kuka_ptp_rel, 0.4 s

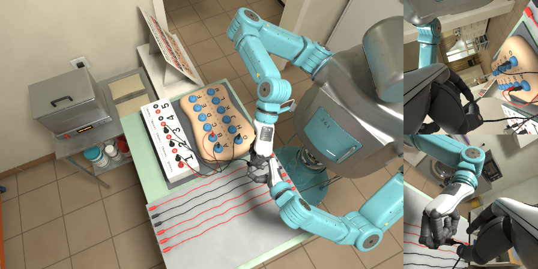R joints 130 38 -98 112 89 -58 22, 489 -72 1174, 26 -10 -96, 58 81 7, 14, tips 15 26 124, 15 68 126, 6 43 74. L joints 63 13 -38 90 101 -73 -112, 492 -74 1105, 42 -78 -45, 85 51 -9, 2, tips 18 -33 107, 19 -55 107, 6 -45 63. Torso joints 303. Base. Camera 757 87 1896, -22 -39 -89, -83 56 -3

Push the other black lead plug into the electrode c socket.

R: PTP_REL {A1 -2.67, A2 -2.13, A3 -2.11, A4 0.08, A5 -3.60, A6 0.00, A7 0.77}
L: GRIP(0.0)
